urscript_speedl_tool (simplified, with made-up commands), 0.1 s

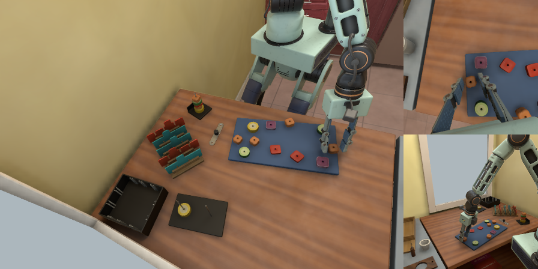R 293 643 376, -1 96 -27, -100 0 5, 42. Base. Camera 689, -15 80 59, 98 19 0

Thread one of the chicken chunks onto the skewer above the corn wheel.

speedl(in_tool([-0.005, -0.002, 0.020, 0.00, 0.00, 0.00]), a=5)
rq_move(177)
set_base([0.000, 0.000, 0.00])
